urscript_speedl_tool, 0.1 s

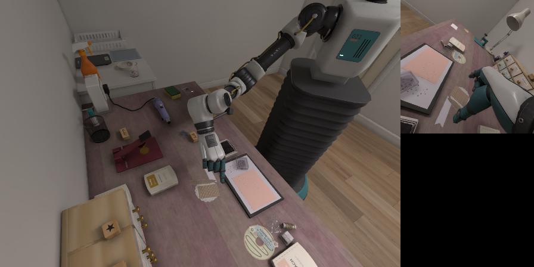R 81 541 361, 5 99 -13, 35 -14 -92, 72, tips 15 -12 123, 16 105 124, 6 44 74, -10 40 67, -21 39 59. Camera 635, 4 71 70, 100 -5 0

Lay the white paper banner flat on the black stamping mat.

speedl(in_tool([0.002, -0.011, 0.049, 0.00, 0.00, 0.00]), a=5)
rq_move(67)
set_thumb([0.001, 0.029, 0.010])
set_index([-0.007, -0.031, 0.007])
set_middle([0.000, 0.000, 0.000])
set_ring([0.000, 0.000, 0.000])
set_little([0.000, 0.000, 0.000])
